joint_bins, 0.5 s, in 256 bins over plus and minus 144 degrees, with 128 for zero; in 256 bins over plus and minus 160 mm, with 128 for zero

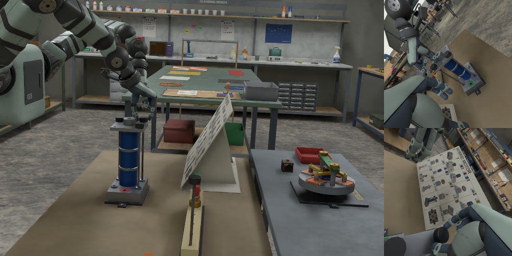R joints 140 19 51 116 32 -2 -28, 468 -11 238, 0 -1 -100, 79 61 -1, 18, tips 12 18 104, 13 60 105, 6 38 53, -9 36 47. L joints 145 57 46 121 39 -32 -89, 412 173 251, 0 0 -100, -26 97 0, 52, tips 12 -7 105, 20 -71 105, 5 -71 105, -9 -34 55. Torso joints 710. Base. Camera 677 -1355 502, -4 98 -21, 100 5 4

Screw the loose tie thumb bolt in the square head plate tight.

121 128 124 110 112 93 81 56 128 128 128 128 128 128 128 127 134 129 126 133 128 128 128 128 128 128 128 164 128 128 128 128 128 128 128 128 128 128 128 128 127 128 128 128
